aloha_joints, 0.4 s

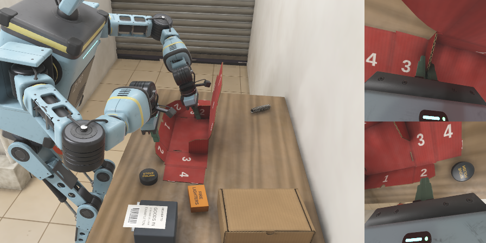R joints 105 50 -91 129 73 -78 82, 405 -163 100, 15 13 -98, -2 -99 -14, 0. L joints 108 27 -108 97 61 -65 78, 551 114 17, 35 -1 -94, -2 -100 0, 3. Torso joints 427. Base. Camera 560 -1042 799, -6 82 -58, 100 7 1
[1.885, 0.479, -1.876, 1.690, 1.057, -1.135, 1.368, 0.02, 1.836, 0.870, -1.594, 2.252, 1.275, -1.365, 1.430, 0.00, 0.427, 0.000, 0.000, 0.000]

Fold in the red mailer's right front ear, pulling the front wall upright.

[1.862, 0.467, -1.887, 1.652, 1.056, -1.108, 1.347, 0.00, 1.717, 0.907, -1.671, 2.304, 1.039, -1.299, 1.487, 0.00, 0.425, 0.000, 0.000, 0.000]
